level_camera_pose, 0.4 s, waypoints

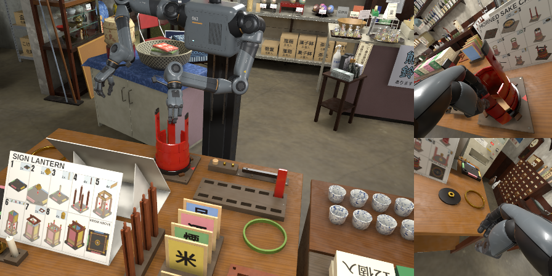R -484 730 1620, 0 100 0, -74 0 -68, 17, tips 17 30 123, 25 64 125, 6 63 125, -13 40 67. L -134 737 1376, -7 99 -8, -24 6 97, 2, tips 17 -38 123, 24 -57 124, 6 -55 125, -13 -42 57. Base. Camera 938, 2 51 86, 100 -4 0
R379683655500600500426500432017t500500500i500500500m500500500r500500500 L467684594493599492476506597002t500500500i500500500m500500500r500500500 B500500500

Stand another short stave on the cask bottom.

R379682655500600500426500432017i500501500 L466685593493599491479508598000t504472486i499514494m500516491
